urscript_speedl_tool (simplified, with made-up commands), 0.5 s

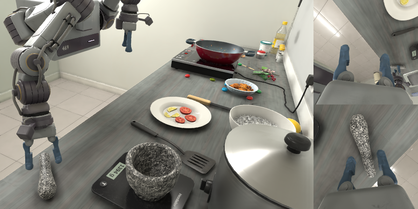R -247 425 434, 16 93 -34, -90 -1 -44, 50. L -93 227 865, -3 100 -5, 26 -4 -96, 72. Base. Camera 468, 5 48 88, 100 -10 0

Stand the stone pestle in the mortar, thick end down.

right: speedl(in_tool([-0.002, -0.001, 0.037, 0.01, 0.00, -0.01]), a=5)
right: rq_move(224)
left: speedl(in_tool([0.000, 0.000, 0.000, 0.00, 0.00, 0.00]), a=5)
left: rq_move(0)
set_base([0.000, 0.000, 0.000])
